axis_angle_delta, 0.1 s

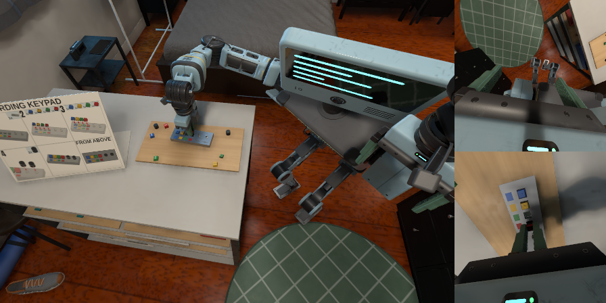R 525 -328 57, 0 0 -100, -74 -67 0, 13. L 355 248 373, 0 0 -100, 0 -100 0, 110. Base. Camera 693 236 766, -27 -47 -84, -83 56 -4

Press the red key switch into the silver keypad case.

right position: 0.1 0.0 -0.4; rotation: -0.50 -0.82 0.28 0.2; gripper: 0.0
left position: 0.0 0.0 0.0
base: 0.0 0.0 0.0
